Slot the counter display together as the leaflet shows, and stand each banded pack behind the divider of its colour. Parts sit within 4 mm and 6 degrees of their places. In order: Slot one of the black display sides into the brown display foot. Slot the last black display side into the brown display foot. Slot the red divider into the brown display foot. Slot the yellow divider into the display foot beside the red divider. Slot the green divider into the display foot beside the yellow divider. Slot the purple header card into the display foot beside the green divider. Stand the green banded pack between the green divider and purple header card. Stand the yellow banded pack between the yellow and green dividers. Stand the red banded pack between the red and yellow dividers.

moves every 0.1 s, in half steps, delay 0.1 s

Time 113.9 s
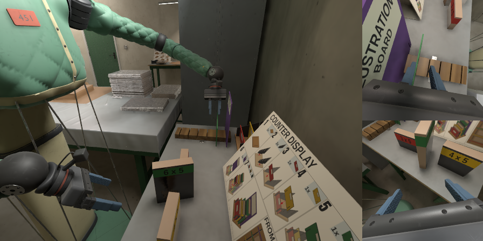C527 R449601335562571533557488419110e291575295 L541592450492584446402503519034e463505566

L500498498
L500498498
hold
hold
L498510490
L498522482
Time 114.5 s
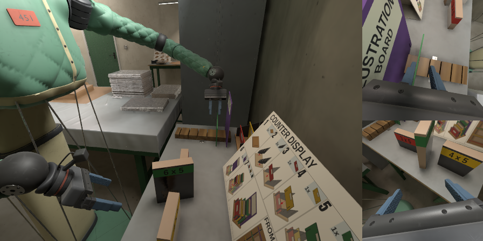C527 R449601335562571533557488419110e291575295 L542593450493584447402503519034e463506565

L497532476e520518478
L497532474
L503526477
L511518482
L508508488
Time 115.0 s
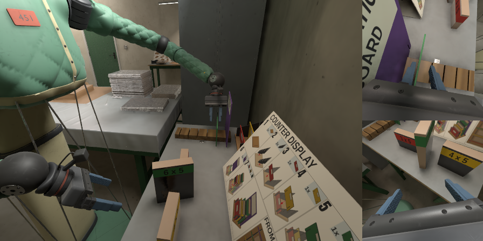C527 R449601335562571533557488419110e291575295 L542601445492584447402503519034e466509561

L501500496500500500500
hold
L496496501500500500466
hold
hold
